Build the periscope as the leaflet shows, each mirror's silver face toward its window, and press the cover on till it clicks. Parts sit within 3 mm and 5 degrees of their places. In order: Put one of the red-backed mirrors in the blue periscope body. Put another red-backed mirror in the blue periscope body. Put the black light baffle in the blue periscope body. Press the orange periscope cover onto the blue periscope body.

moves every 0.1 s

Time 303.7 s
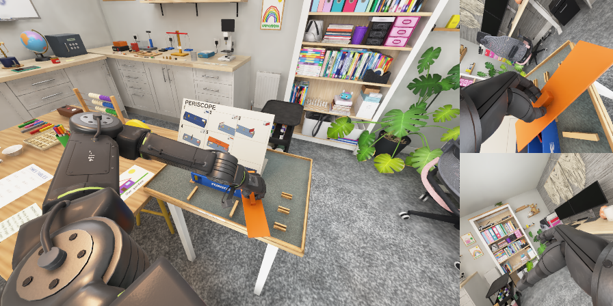C539 R631559242481515597592469523081t513490603i518589604m503590605r489590602l476588586e578614160 L517622342497596529401500487014t513476604i520449605m505449605r492465547l482466543e424558332 E540539

L469499525500462500500
L468500530500462500500r499499499l500499499
L468501536500461501500
L467502543501461501500
L468504548501462501500
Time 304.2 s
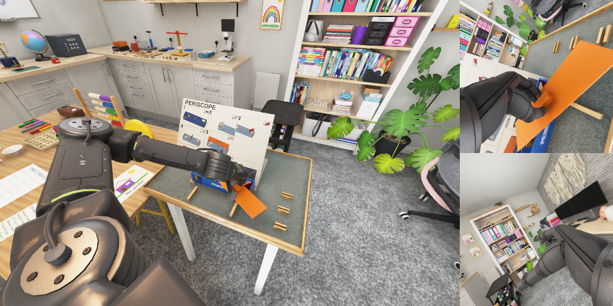C539 R631559242481515597592469523081t513490603i518589604m503590605r489590602l476588586e578614160 L503622356482596522424500435014t512476604i520449605m505449605r491464547l482465542e420559330 E540539

L470505549500466501500
L474504545500470501500e508498506
L479503535500477501500e508497506
L485501525501483501500
L492500513
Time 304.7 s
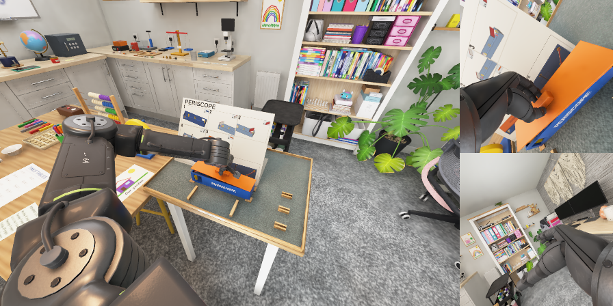C540 R631558242481515597592469523081t513490603i518589604m503590605r489590602l476588586e578613160 L492624373474596512457500410014t512476604i520449605m505449605r491464546l482465542e422558331 E540539

hold
L499500501500499500500
hold
hold
L499499499
